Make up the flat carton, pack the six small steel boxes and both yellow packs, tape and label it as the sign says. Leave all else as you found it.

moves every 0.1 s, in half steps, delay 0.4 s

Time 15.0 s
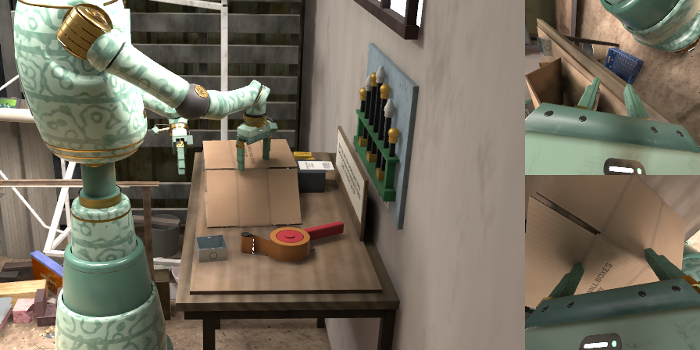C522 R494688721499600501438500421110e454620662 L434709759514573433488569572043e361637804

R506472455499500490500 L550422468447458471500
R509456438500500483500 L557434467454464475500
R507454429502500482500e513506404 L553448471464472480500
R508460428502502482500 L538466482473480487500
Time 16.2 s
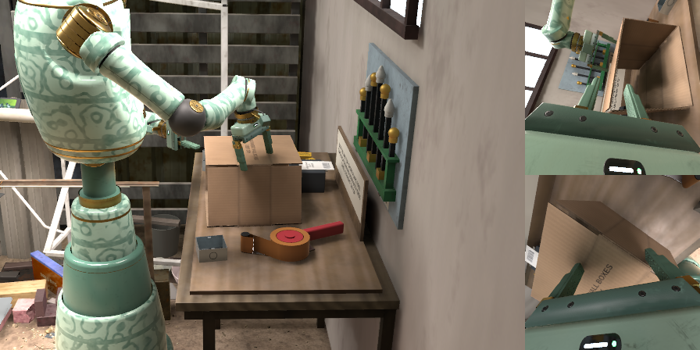C522 R497676699522597503439517422110e454622632 L450676743572500431500600500043e346644773

L529500472500500500460
L514500486499500501460
L504498496500500500477
hold
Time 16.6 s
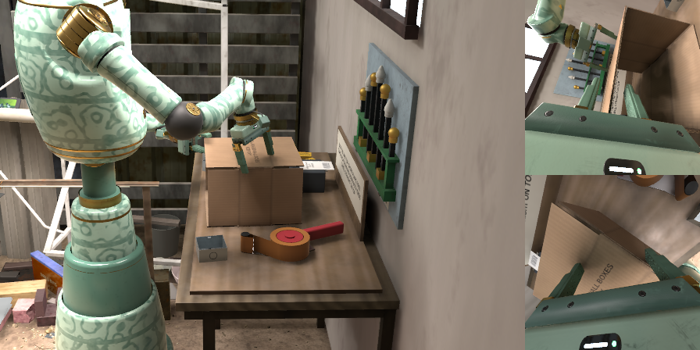C522 R498676694525597504440518423110e453622627 L462676731572500431500600500043e357648767

hold
hold
hold
hold
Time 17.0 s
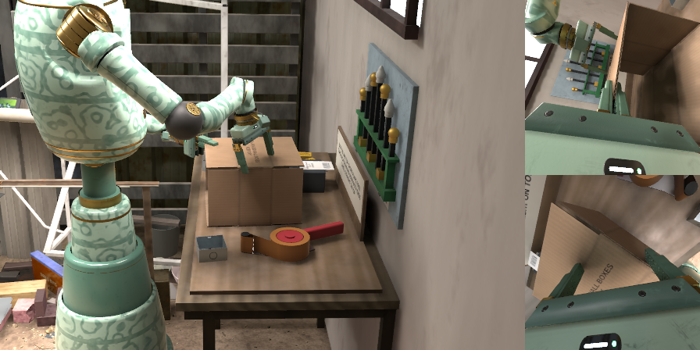C522 R498676694525597503440518422110e453622627 L465676729572500431500600500003e358649766

R500478486
R502458470 L500496500499500501500
R505444451 L504480499500498508500e494498506
R508440436 L510462499498496516500
R510446424500500500500 L514450500495496518500
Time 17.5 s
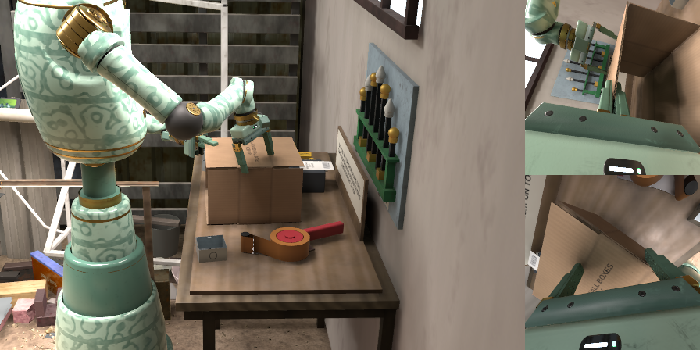C522 R498675694525597503440518422110e454621626 L465676729572500431500600500003e358649766

R508454420 L516444499494496520500
R507466432 L520442500495496524500e512496547
R506478452 L524440502494494525500e521500530
R503490475 L530438502492492530500e531508506
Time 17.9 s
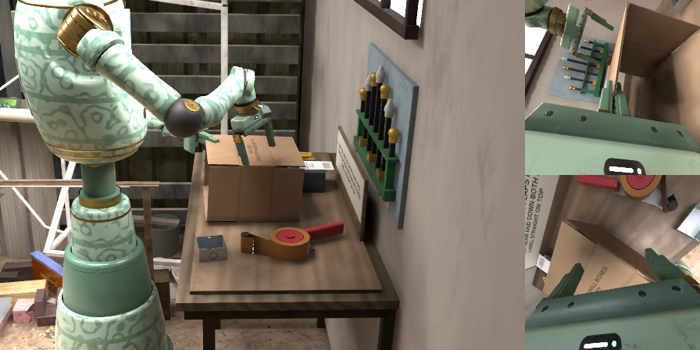C522 R499663682525597504440519423110e454615614 L467671729573506432491600500003e357648771

L534440503491492534500e544514485
L541444508488490539500e561516477
L545448512488488542500e581514483
L549456516485488545500e596508496
